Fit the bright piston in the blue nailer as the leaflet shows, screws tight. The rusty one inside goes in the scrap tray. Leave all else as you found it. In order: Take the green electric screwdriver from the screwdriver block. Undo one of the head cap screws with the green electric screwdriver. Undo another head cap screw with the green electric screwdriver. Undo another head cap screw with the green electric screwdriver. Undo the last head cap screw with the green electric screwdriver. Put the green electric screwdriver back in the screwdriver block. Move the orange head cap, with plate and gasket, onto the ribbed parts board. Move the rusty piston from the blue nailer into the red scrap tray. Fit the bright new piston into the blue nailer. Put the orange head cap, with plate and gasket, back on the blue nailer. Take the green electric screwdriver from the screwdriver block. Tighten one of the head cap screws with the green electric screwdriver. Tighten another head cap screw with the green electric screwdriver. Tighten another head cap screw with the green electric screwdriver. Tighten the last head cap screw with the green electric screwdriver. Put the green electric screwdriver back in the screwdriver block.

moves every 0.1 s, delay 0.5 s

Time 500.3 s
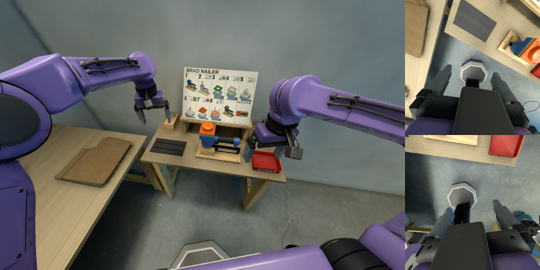C547 R547593313500600500599500513094e620548272 L450596361500600500599500513094e435526279

hold
L499500499
L497503497499499499500
L492506493498499498500e488500499
L487511488496498496500e478501498
L483516481494497494500e467501497
L480520475493496492500e458503495
L479523469492496491500e450505492
L480524463492497490500e443509488
L484524459493498488500e438513483
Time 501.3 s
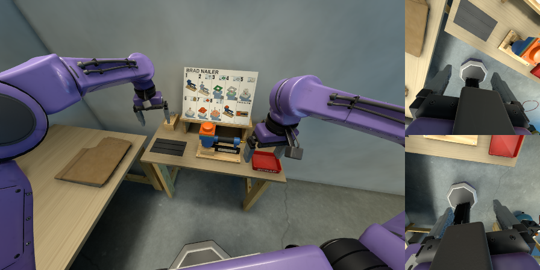C547 R547593313500600500599500513094e619548272 L448597359502600498599499514094e432525279

L488521456494499487500e434517478
L493518454496500486500e433522474
L496512454498501486500e433528469
L500508455501501486500e436532464
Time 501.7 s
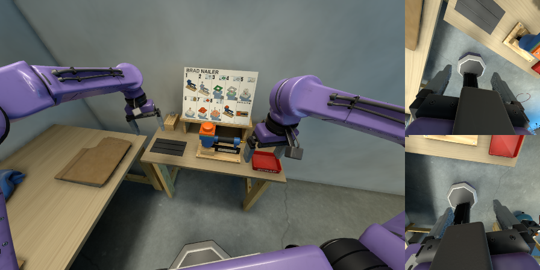C547 R547593313500600500599500513094e620548272 L443603352510599492598492518094e422526278

L502503458504501486500e441536461
L504498461506501487500e447538458
L504494465508501488500e454539457
L504492469510500490500e462539458
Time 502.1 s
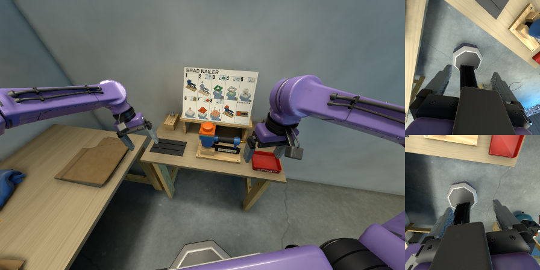C547 R547593313500600500599500513094e620548272 L439610338524596486596480520094e402531271

L504491474510500491500e469537461
L503491478510499493500e476533464
L502491483509499494500e482529470
L501493487508499495500
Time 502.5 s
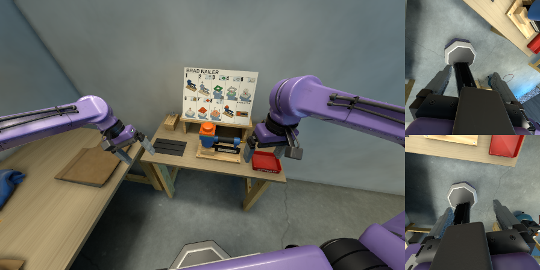C547 R547593313500600500599500513094e620548272 L440611323539592491591463517094e378544256

L501494491506499497500
hold
hold
hold
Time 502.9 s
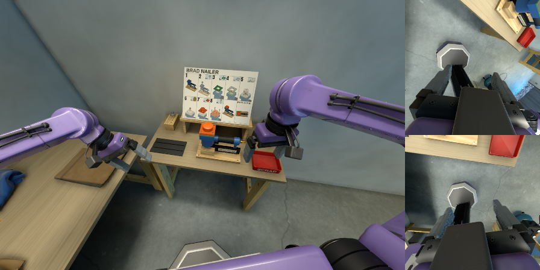C547 R547593313500600500599500513094e620548273 L441608316547588502587453513094e370555244

hold
hold
B506500503
L500500499 B517500508
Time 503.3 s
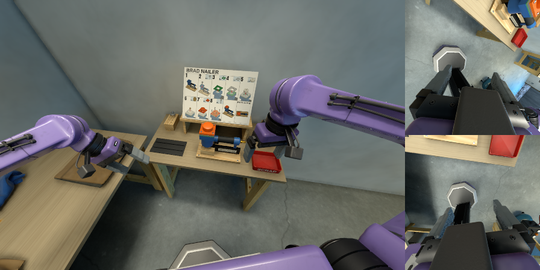C547 R547593313500600500599500513094e620548273 L441607313549587507586450512094e368559240

B531500514
B544501520
B554501525
B562502529
B567502529
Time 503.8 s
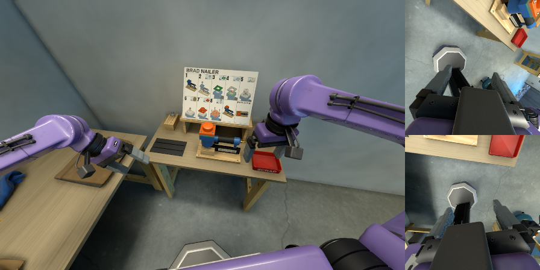C547 R547593313500600500599500513094e620548273 L441606313549587507586450511094e367559240

B569502531
L499500500 B567502528
B562502528
B555501524
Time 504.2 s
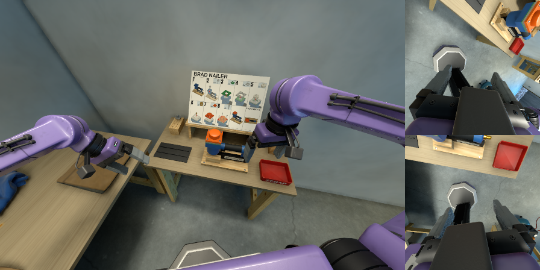C547 R547593313500600500599500513094e619548273 L441606313549587507586450512094e367559240

B545501519
B533501514
B519500510
L501499497 B507500500
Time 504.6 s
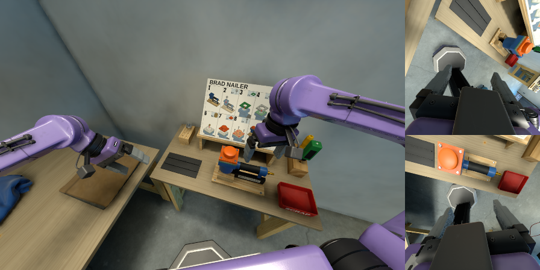C547 R547593313500600500599500513094e619548276 L441607313549587506586450512094e367559240

B500500487
B499500472
L502499500 B499500456
R502501501 B500500443
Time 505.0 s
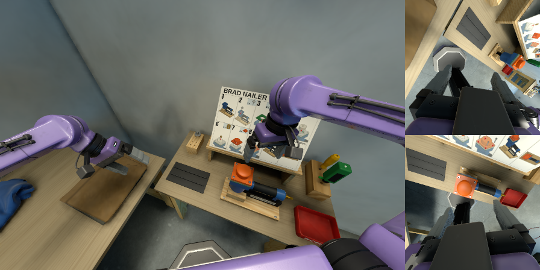C547 R547593313500600500599500513094e620548272 L441607313549587506586450512094e368559239

B500500433
B500500426
B500500422
L501499499 B500500422
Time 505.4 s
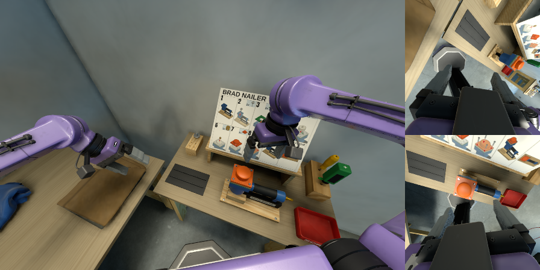C546 R547592313500600500599500513094e620548273 L441607313549587507586450511094e368559240

L501500500 B500500426
B500500433
B500500443
L499500499 B500500457
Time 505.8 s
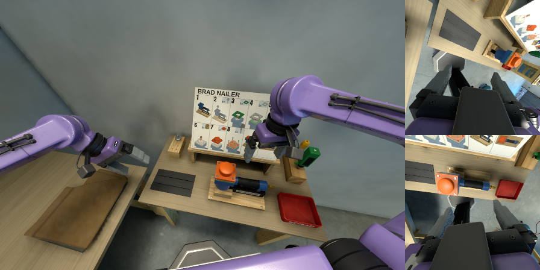C547 R547593313500600500599500513094e620548272 L441607313549587507586450512094e368559239

B500500472
R498499500 L498500499
L497500499
hold
